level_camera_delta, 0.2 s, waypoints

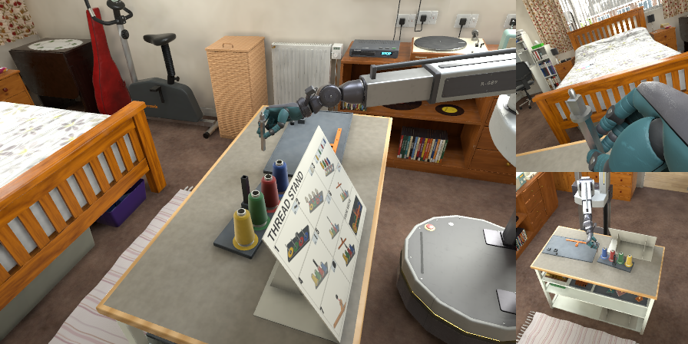R -22 513 903, -58 52 -63, -77 -10 63, 5, tips 14 38 121, 23 59 122, 5 57 123, -8 29 64, -17 31 56. Base. Camera 703, -5 59 81, 100 8 0

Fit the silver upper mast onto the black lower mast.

R480491451500484500495t500516493i498494498m500490495r500499500l500500500 B500500500
